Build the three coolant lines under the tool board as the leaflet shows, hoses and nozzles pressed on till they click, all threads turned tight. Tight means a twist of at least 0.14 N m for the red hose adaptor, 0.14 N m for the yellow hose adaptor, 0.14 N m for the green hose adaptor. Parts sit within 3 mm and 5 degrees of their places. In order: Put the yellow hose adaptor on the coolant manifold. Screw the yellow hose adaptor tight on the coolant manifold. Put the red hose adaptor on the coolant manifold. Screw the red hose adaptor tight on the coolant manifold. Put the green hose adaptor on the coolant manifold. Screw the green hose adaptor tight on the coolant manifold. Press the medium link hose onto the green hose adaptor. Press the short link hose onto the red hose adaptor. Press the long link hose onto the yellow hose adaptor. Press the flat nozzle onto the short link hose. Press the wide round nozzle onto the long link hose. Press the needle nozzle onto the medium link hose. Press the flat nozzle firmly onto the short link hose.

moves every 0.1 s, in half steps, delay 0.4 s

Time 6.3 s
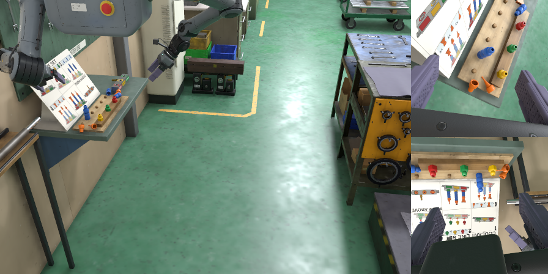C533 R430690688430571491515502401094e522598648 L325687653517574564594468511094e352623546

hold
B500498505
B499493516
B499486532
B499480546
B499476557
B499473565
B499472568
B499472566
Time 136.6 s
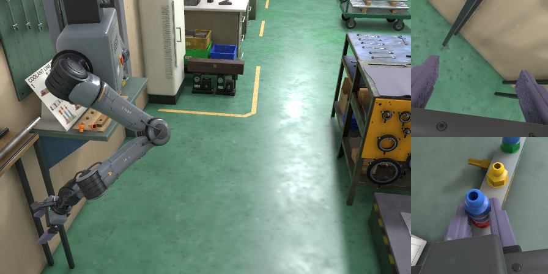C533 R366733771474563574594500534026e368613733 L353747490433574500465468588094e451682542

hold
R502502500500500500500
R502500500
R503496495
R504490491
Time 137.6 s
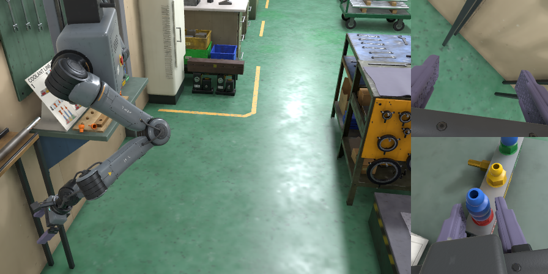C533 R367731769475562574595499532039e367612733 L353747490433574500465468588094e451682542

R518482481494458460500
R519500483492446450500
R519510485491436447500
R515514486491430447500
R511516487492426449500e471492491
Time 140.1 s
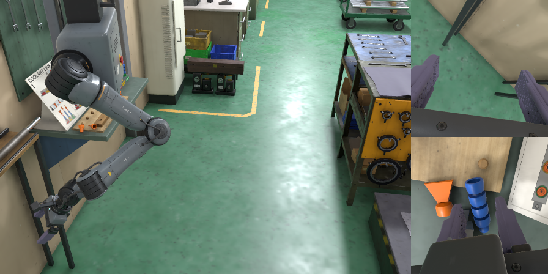C533 R359732753488596476403483481039e347605726 L353747490433574500465468588094e451682542

R500520500502500500500
R498536499
R496544499502500500500
R498542499
R498534499e525514510
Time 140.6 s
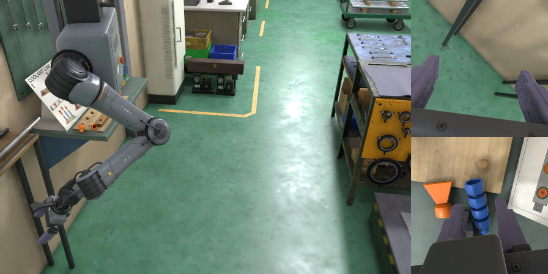C533 R359734752488596476403483481039e347606727 L353747490433574500465468588094e451682542

R498524499
R498514499
hold
hold
R500500500500500500461
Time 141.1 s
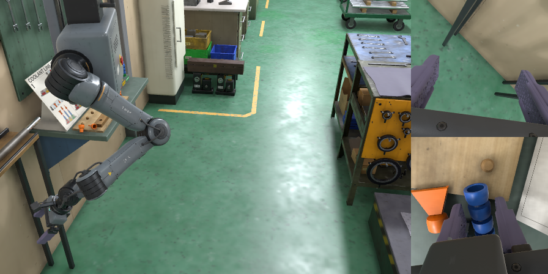C533 R358744752488596477403483481039e352611729 L353747490433574500465468588094e451682542

hold
hold
hold
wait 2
R500498500
R500490500
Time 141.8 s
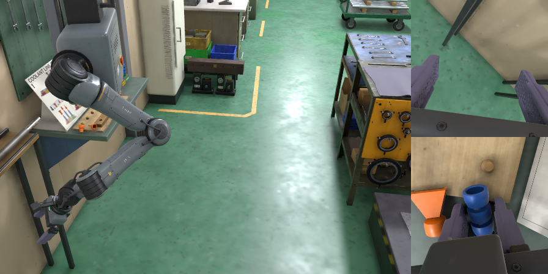C533 R358746752488597477403483481029e353612730 L353747490433574500465468588094e451682542

R500480502
R500458502
R500436502
R500422502
R500420502500500500500
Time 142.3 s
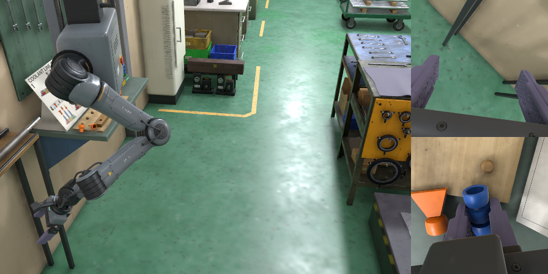C533 R358744752488597477403483481026e353612730 L353747490433574500465468588094e451682542

R500438500
R500460498
R500482500
hold
hold
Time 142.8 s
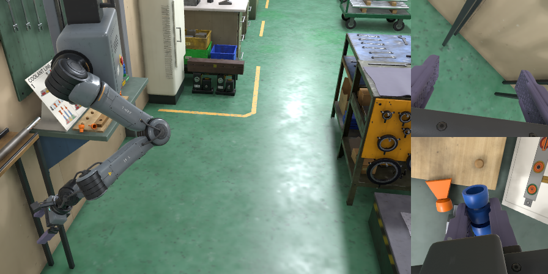C533 R358725753488597478403484480026e347600724 L353747490433574500465468588094e451682542

hold
R500488500
R502474500e489488490
R500464500e486482487
R500460500e490478486
R500462500
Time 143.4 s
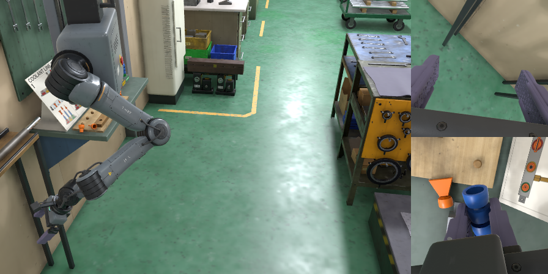C533 R358722752488597477403483481026e346596723 L353747490433574500465468588094e451682542

R500472500
R500484500
hold
R500500500
hold
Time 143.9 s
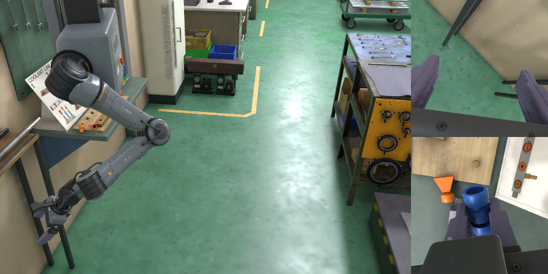C533 R359712752488597478403484481026e343590719 L353747490433574500465468588094e451682542

B499500500
B493502500
B483504500
B472507500
B462510500
B453513500
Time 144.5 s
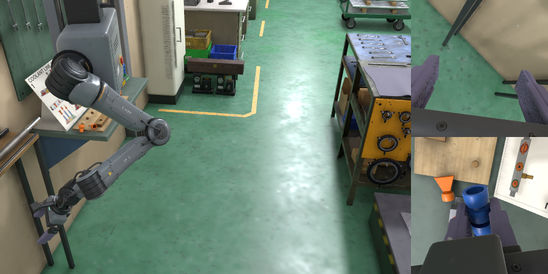C533 R359710752488597477403483481026e343590719 L353747490433574500465468588094e451682542

B446515500
B441516501
B440516501
B440516500
B443515500
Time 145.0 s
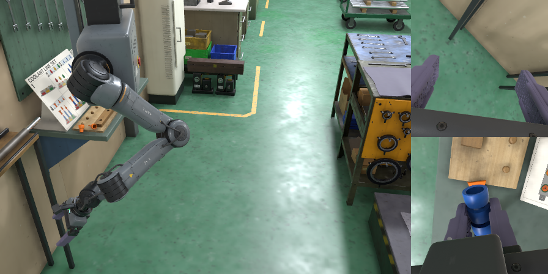C533 R379710749488597477403483480026e360590716 L374747487433574500465468588094e469682539

B448514500
B455512500
B463509500
B474507500
B485504500
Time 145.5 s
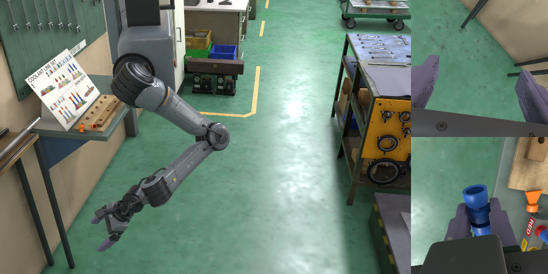C533 R413711744488597477403483480026e394590710 L409747481433575500464468588094e503682534

hold
hold
hold
hold
hold
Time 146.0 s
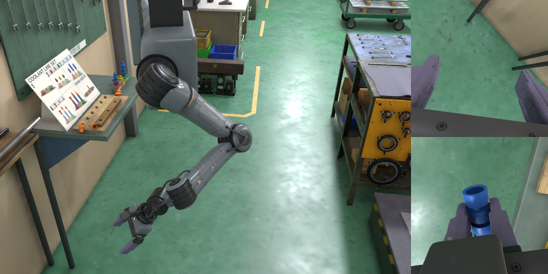C533 R429711741488597477403483480026e413590708 L425747479433575500464468588094e522682531

hold
hold
R490496509506498507500
R476494518514494515500
R457490533523490525500
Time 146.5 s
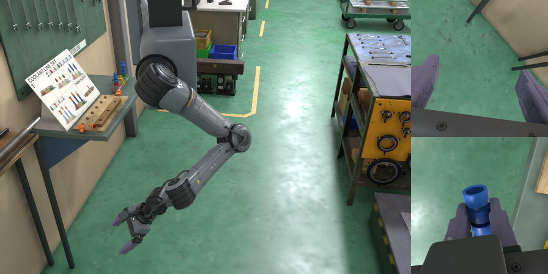C533 R428710741488597477403483480026e413590708 L424747479433574500464468588094e521682531

R437488546533488535500
R421490556545484542500
R413492565555482546500
R409496567559484547500e526524522
R410500569562486544500
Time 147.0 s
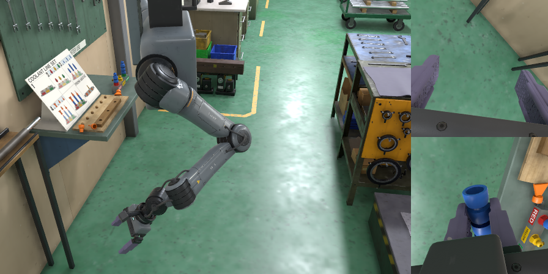C533 R419708748471595493409470470026e415588708 L424747479433574500464468588094e521682531

R412506569566488542500
R411512567569492539500
R413520565571496536500
R417526564570500532500
R425530557564504528500
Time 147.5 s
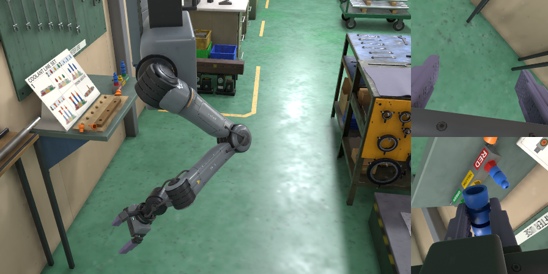C533 R394708767434567533432464436026e424596715 L424747479433574500464468588094e522682531

R436534549558506525500
R452536539546508520500
R469538526534508512500
R481530515520504507500
R491520504
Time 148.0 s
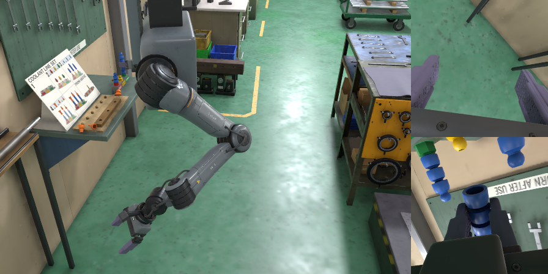C533 R374714783421521558439488421026e436623723 L424747479433574500464468588094e522682531

R498510500
hold
R500502500
hold
hold
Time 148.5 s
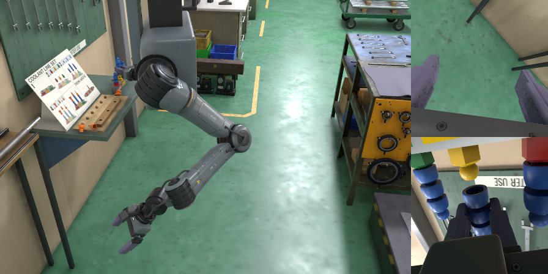C533 R367722788423500563437500423026e443655718 L424747479433574500464468588094e522682531

hold
R500504500
R502508501502500501500
R502514501
R500518500
R500518500
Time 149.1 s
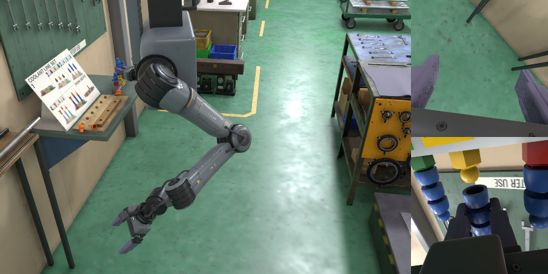C533 R367722788423501563437500423026e443656717 L424747479433574500464468588094e522682531

R500518500
R500514500
R500510500
hold
hold
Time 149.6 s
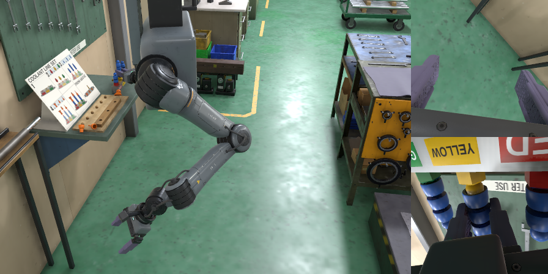C533 R367726788422499563437500422026e443662715 L424747479433574500464468588094e522682531

R501510498498500499500
R505518495497502497500
R506524492497502495500
R508532490
R510536489494502493500
R509538487
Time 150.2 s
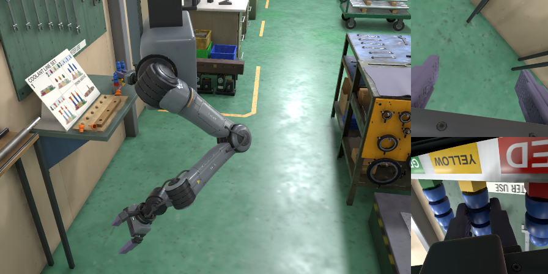C533 R367728788422499563437500422026e443664713 L424747479433574500464468588094e521682531

R509538487
hold
hold
R505516495497504495500
R500498502500506498500
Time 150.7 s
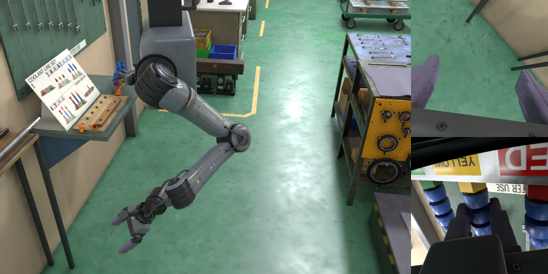C533 R367728788423499564436500423026e443665713 L423747480433574500464468588094e521682531

R499494504500504500500
hold
hold
hold
R499494504502502501513
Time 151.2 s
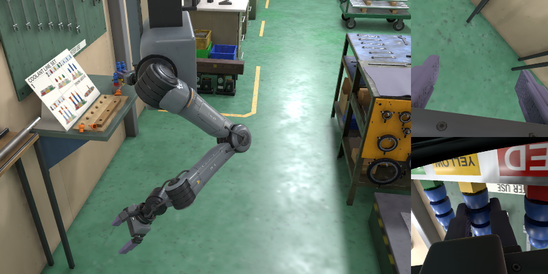C533 R367728788424499565435500424026e443664713 L424747479433574500464468588094e521682531

hold
hold
R500498502500502500500
hold
hold
R501502498
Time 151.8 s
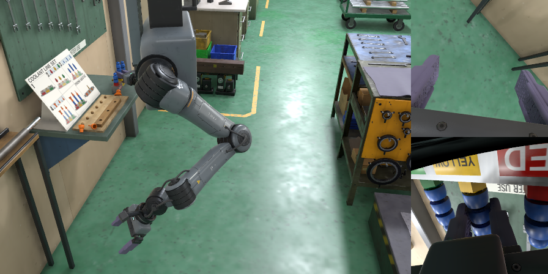C533 R367728788424499565435500424031e443664713 L424747479433575500464468588094e522682531

R505498495
R516494488
R524490480
R530484472496502499500
R537474466490504494500
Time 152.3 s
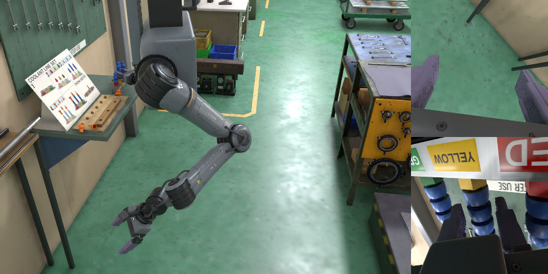C533 R368727788425499566434500425039e443663714 L424747479433574500464468588094e522682531

R539474464479508491500
R538482460468512485500
R530496456458518479500
R523510451451522475500
R517518453450524473500
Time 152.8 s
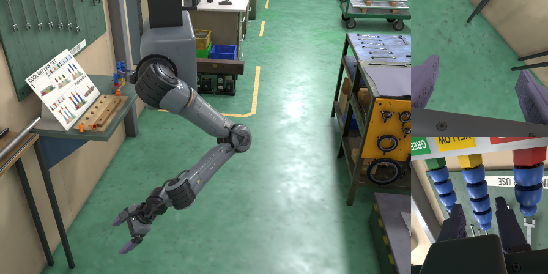C533 R375723781426503567433499426039e444651719 L424747479433574500464468588094e522682531

R508520457455526474500
R501522461457528476500
R491524463459528475500
R481526464461530475500e497486497
R473526463461530475500e490510500
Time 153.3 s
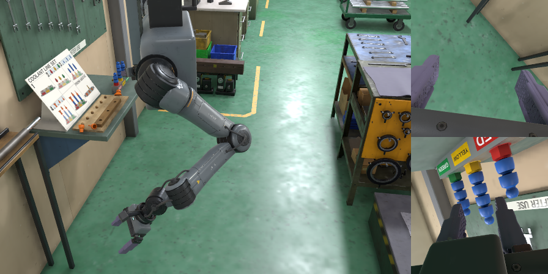C533 R382723769443543570420487442039e431615721 L424747479433574500464468588094e521682531

R465526467463530474500
R462526470467530475500
R470520477477524481500
R482512484485516489500
R492506494492508494500
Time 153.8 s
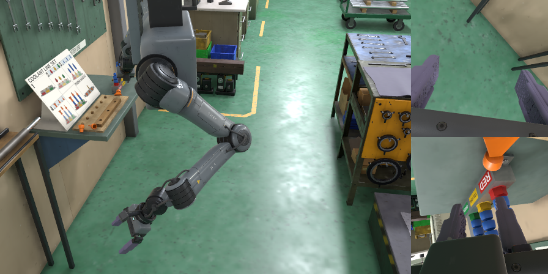C533 R379730758473578557405490470039e430606719 L424747479433574500464468588094e521682531

R498502499
hold
hold
R500510502
R499520506498500500500
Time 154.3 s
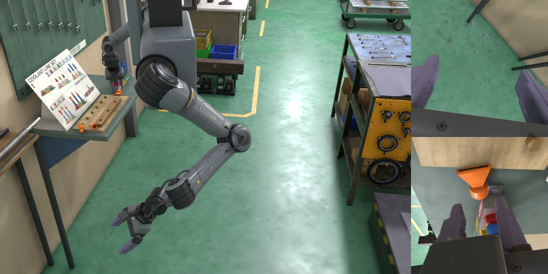C533 R372735753495590544401500489039e432624722 L424747479433574500464468588094e521682531

R498532511
R497540513
R499540513
R498534509
R498522507
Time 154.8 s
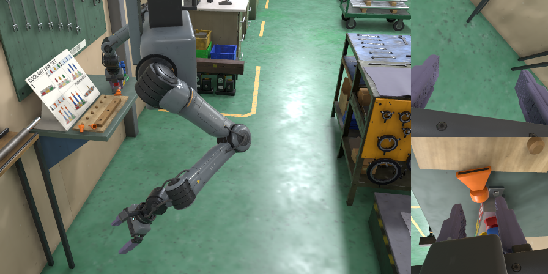C533 R372737754495590543401500489039e432626722 L424747479433574500464468588094e521682531

R499512504
hold
hold
R500500500498500500461
hold
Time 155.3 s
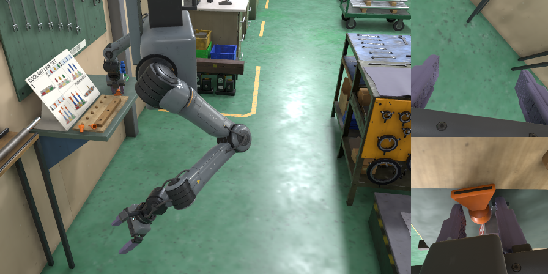C533 R371746756495590543401500489039e434638721 L424747479433574500464468588094e521682531

hold
hold
hold
hold
R500498500
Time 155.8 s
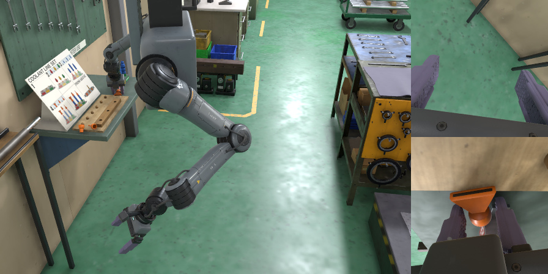C533 R371747757495591542401500489032e434638721 L424747479433574500464468588094e521682531

R500492498
R501482498
R501464498
R501450496
R499452496
R500466498
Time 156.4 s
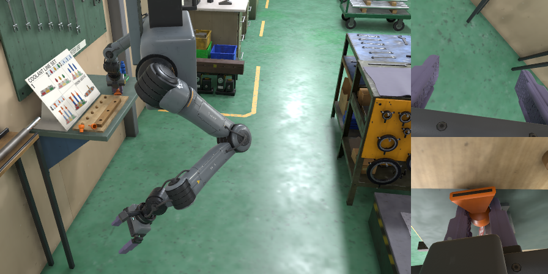C533 R371746756495591542401500489026e434637721 L424747479433574500464468588094e521682531

R502482500
hold
R500500500
hold
hold
